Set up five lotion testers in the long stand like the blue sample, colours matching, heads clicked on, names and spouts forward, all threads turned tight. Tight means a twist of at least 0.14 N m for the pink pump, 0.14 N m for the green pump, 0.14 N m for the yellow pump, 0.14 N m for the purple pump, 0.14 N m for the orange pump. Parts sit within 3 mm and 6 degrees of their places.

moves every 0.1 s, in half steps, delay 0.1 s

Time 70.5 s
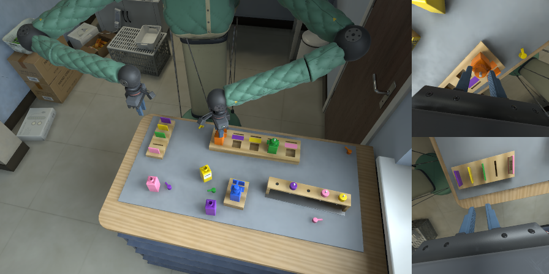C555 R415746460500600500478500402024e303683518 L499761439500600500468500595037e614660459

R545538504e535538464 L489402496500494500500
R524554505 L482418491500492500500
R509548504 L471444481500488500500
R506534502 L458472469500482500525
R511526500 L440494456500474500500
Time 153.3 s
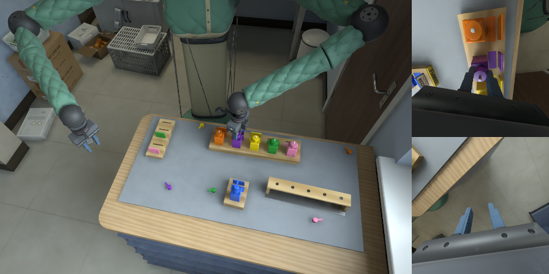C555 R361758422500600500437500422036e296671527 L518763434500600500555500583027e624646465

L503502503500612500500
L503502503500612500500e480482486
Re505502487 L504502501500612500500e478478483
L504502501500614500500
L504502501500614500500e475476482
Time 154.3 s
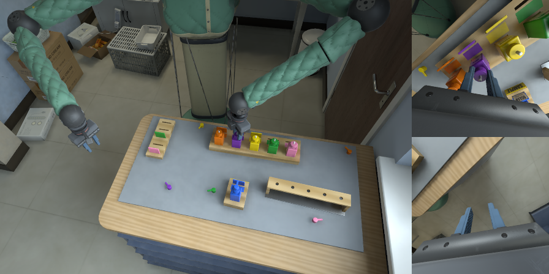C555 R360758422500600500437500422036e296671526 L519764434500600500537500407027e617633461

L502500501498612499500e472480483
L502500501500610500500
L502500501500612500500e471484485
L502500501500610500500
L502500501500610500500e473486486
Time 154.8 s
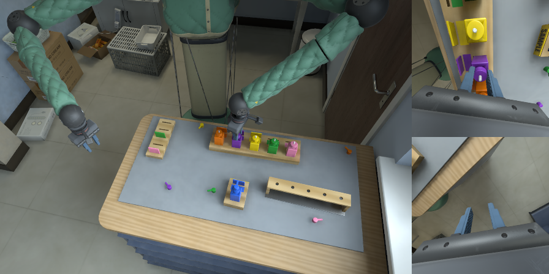C555 R361758422500600500437500422036e296671527 L519764434500600500439500421027e613627459

L502500501500612500500
L502500501500612500500e471486485
L501500503499610502500
L501500503497612501500e473488488
L501500503498614499500
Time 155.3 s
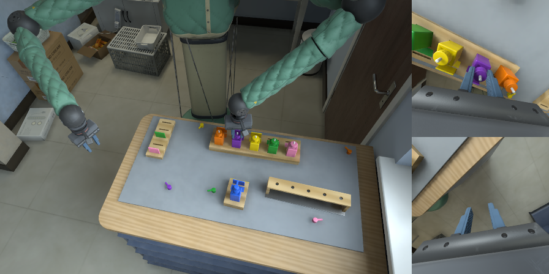C555 R361758422500600500437500422036e296671526 L519764434500600501401500510027e608622457

L501500503500604500500e486504491
L501500503500590500500e520540503
L501500503500564500500e537560510
L503500503499532502500
hold
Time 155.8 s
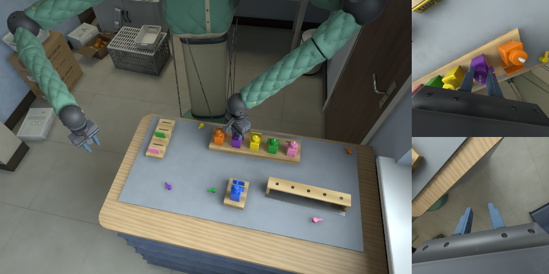C555 R360758422500600500437500422036e296671526 L518764434500600501443500582027e611625458

hold
hold
L501500503500498500510
L501500503500498500500
hold
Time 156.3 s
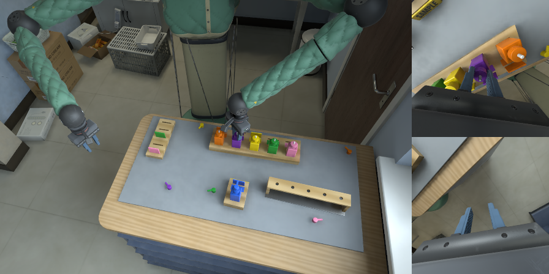C555 R360758422500600500437500422036e296671527 L518764434500600500447500585027e612627458

hold
L503496503500486500500e510528502
L501496503500452500500e542578518
Re507510486 L503498503500422500500e564618535
L505500504500406500500e549600529
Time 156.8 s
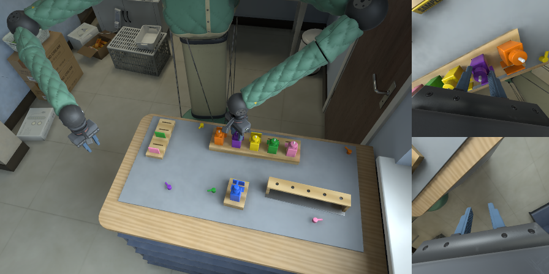C555 R360758422500600500437500422036e296670527 L518764434500600500434500575037e616633460

L504498501498402499500
L500496500498398499500
L499496502500392500500
L500500504500386500500e503528503
L501498503497386501500
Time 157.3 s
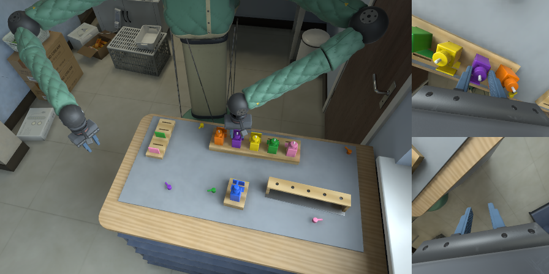C555 R360758422500600500437500422036e296671527 L518764434500600500400500493037e625649466

L504498501498386499500e501526503
L505500504500388500500
L502496501499390502500e499524502
L503498503500386500500
L501498503500386500500
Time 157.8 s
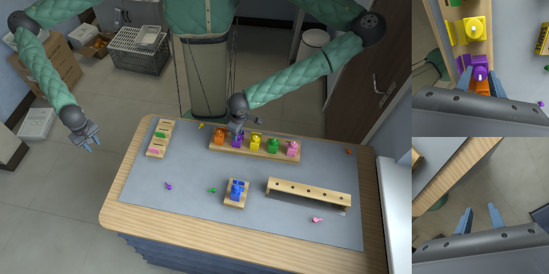C555 R361758422500600500437500422036e296671527 L518764434500600500455500411037e628655469

L501498503500386500500e502530505
L504498501500388500500
L504498501500388500500e500526504
L503500503500388500500
L501496503499386502500e499524504
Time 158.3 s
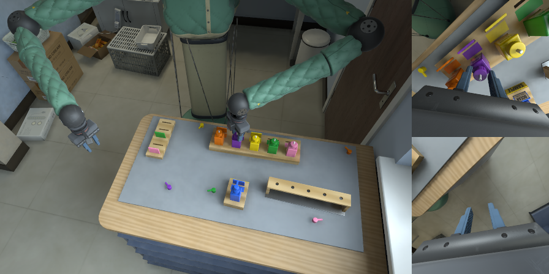C555 R360758422500600500437500422036e296671527 L518764434500600500546500411037e630662472

L500498504500386500500
L501498503500388500500
L501500503500386500500e498532506
L504498501498388499500
L504498501500386500500e498528506
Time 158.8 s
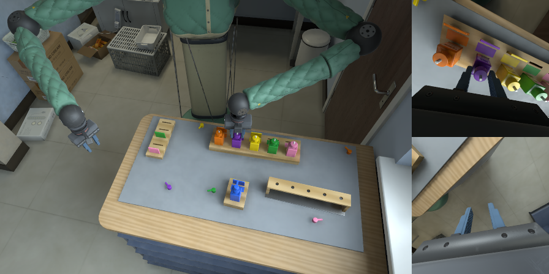C555 R361758422500600500437500422036e296671527 L518764434500600500600500504037e632669474

L503498503499388502500
L503498503500390500500e498528506
L503498503500388500500
L500496500500404500500e495524502
L501498503500428500486
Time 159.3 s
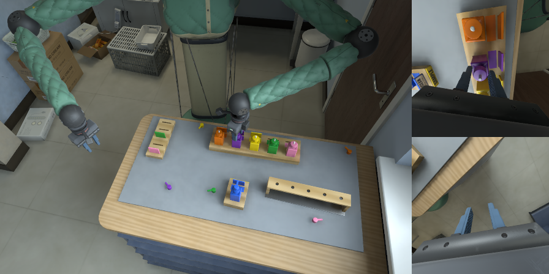C555 R361758422500600500437500422036e296671527 L519764434500600500547500588037e633676478

L501498503498458499500
hold
L501498503500498500500
L501498503500506500500
L501498503500540500493e492492488
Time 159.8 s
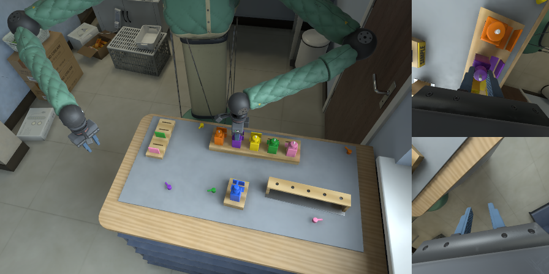C555 R361758422500600500437500422036e296671527 L519764434500600500514500599027e633678479

L502498501500578500504
L502498501500600500500e490474481
L501498503500608500500
L501498503500612500500
L503498503500618500500e489476483
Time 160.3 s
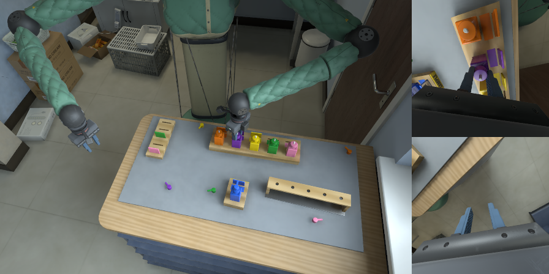C555 R361758422500600500437500422036e296671527 L519764434500600500573500568027e632673476

L503498503502616501500
L503498503502616501500e487474482
L503498503500614500500
L503498503500614500500e484476481
L503498503500614500500
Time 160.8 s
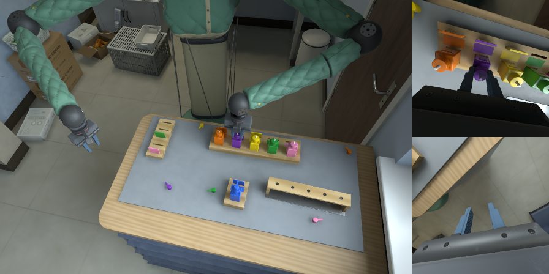C555 R360758422500600500437500422036e296671527 L519764434500600500595500468027e631666474

L501498503500614500500
L502498501500614500500e482476480
L504498501501616498500
L503498503500616500500
L503498503500612500500e481478482
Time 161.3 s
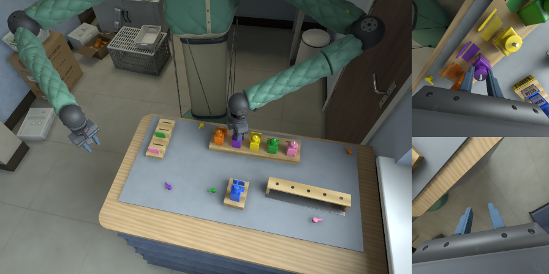C555 R361758422500600500437500422036e296671527 L519764434500600500518500402027e629659471

L503498503500612500500
L502498501500614500500
L502498501500616500500e479478482
L503498503500614500500
L503498503498616499500e477474481
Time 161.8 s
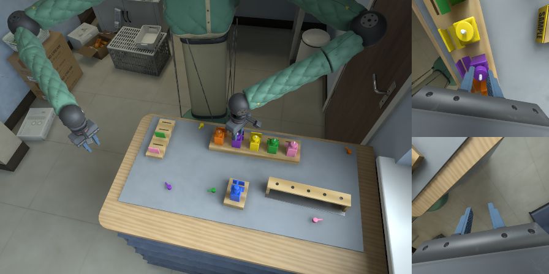C555 R361758422500600500437500422036e296671527 L519764434500600500431500428027e627653468

L503498503498616499500
L502498501500616500500
L502498501500616500500e478480483
L502498501500612500500
L502498501500600500500
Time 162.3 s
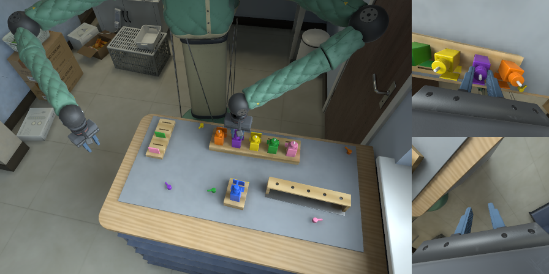C555 R360758422500600500437500422036e296671527 L519765434500600500406500535027e624646465

L503498503500580500500e483486487
L503498503498548499500
hold
L501498503500504500500
hold
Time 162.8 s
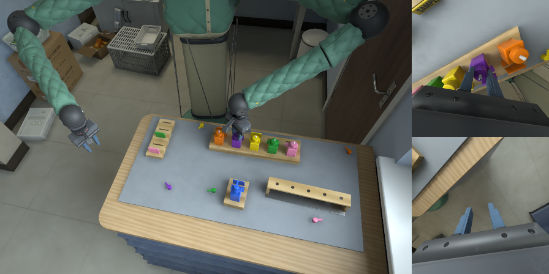C555 R361758422500600500437500422036e296671527 L519765434500600500442500581027e622642464

hold
L504498501500500500510
hold
hold
L501498503
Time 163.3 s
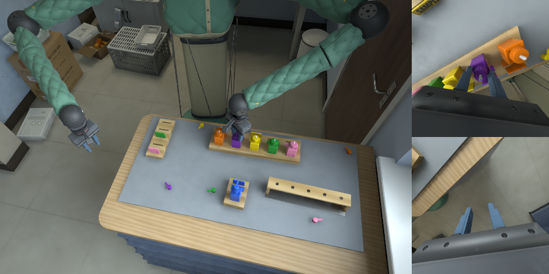C555 R361758422500600500437500422036e296671527 L519765434500600500443500582037e622642464

L501498503500496500500
L501498503500466500500
L503498503500430500500
L503498503500406500500e500522500
L501496503500394500500
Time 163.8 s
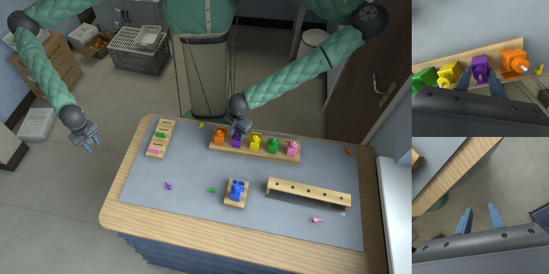C555 R360758422500600500437500422036e296671527 L519765434500600500418500557037e623644465

L501496503500390500500
L501498503498390499500e505530504
L504500501498388499500
L502498501500388500500e503528503
L501500503500386500500
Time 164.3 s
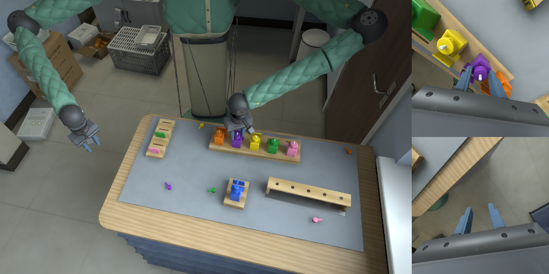C555 R361758422500600500437500422036e296670527 L519765434500600500408500460037e626651467

L501498503500388500500e501526503
L501498503500390500500
L503498503500388500500e499524502
L503498503500388500500
L502496501500388500500
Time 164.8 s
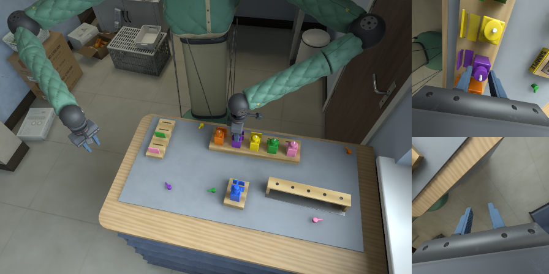C555 R361758422500600500437500422036e296671527 L519765434500600500478500403037e628657469

L502498501500386500500e500528504
L501498503498386499500
L501498503500388500500
L501498503500390500500e500528504
L501498503500390500500
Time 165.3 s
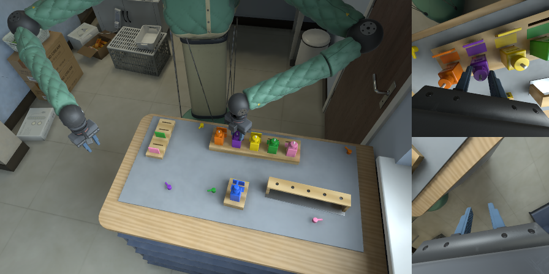C555 R361758422500600500437500422036e296671527 L519765434500600501579500439037e631664472

L501498503498386499500e499526504
L503500503500388500500
L504498501499388502500e498526506
L504498501500388500500
L501496503500386500500
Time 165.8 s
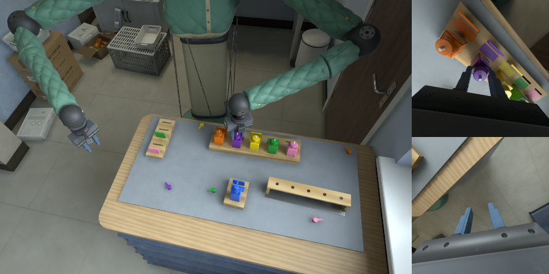C555 R361758422500600500437500422036e296671527 L519765434500600500593500537037e632671475

L501500503500388500500e496530505
L501500503498390499500
L502496501498406499500e495522502
L503498503500426500482
L501498503499456502500
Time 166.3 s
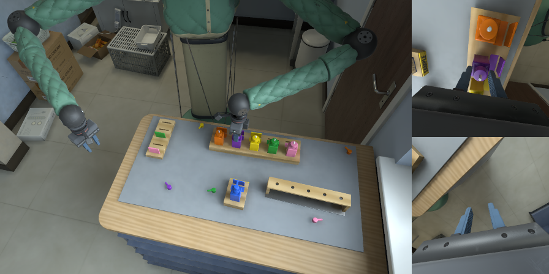C555 R361758422500600500437500422036e296671527 L519764434500600500524500597037e633677478

L501500503499482502500
hold
hold
hold
L501496503500506500500
L501496503500536500490e489488485
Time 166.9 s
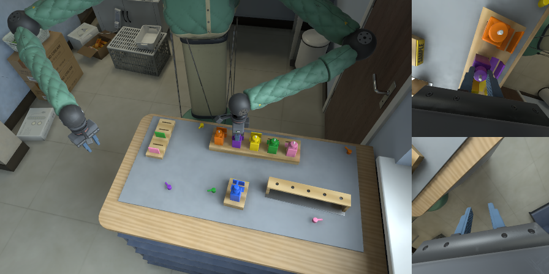C555 R361758422500600500437500422036e296671527 L519765434500600500510500599026e633679479

L501498503498574499500
L502498501498600499500
L502496501500610500500e489480483
L504496501500614500500e488472481
L502496501499614502500
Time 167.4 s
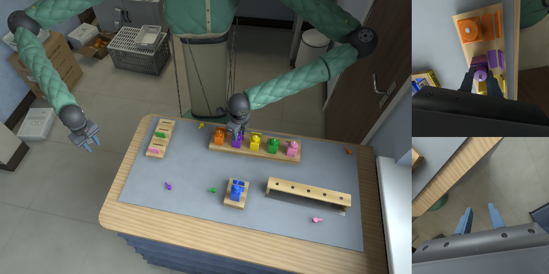C555 R361758422500600500437500422036e296671527 L519765434500600500570499571026e632674477

L501498503499614502500e489474483
L501498503500614500500
L501496503500616500500
L501498503499612502500e487480484
L503498503499614502500
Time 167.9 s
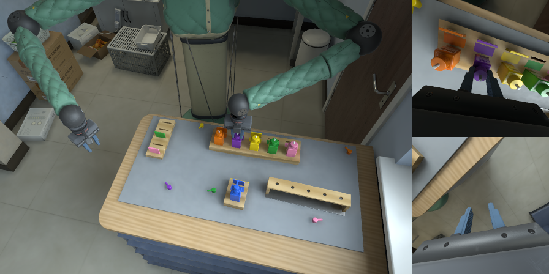C555 R361758422500600500437500422036e296671527 L519765434500600500596500474026e631667474

L501496503500614500500e485474482
L501496503500616500500
L501498503500616500500
L503498503500614500500e483478483
L503498503500616500500
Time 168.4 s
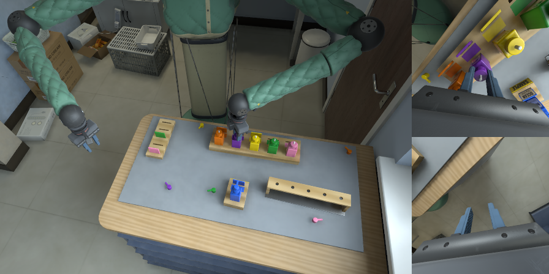C555 R360758422500600500437500422036e296671527 L519765434500600500525500403026e629661471

L501496503500614500500e483476483
L501498503500616500500
L503496503500618500500e479474482
L503498503500616500500
L502496501501614498500
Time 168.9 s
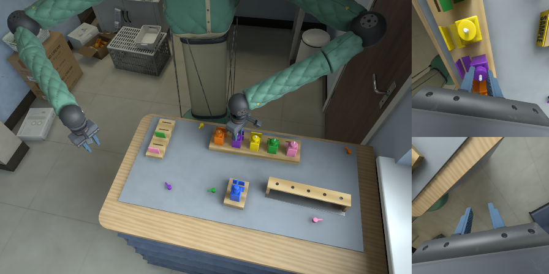C555 R361758422500600500437500422036e296671527 L519765434500600500427499432026e627653468

L504498501501614498500e479476482
L504496501500616500500
L503496503500616500500
L503496503500616500500e477478481
L503496503500606500490
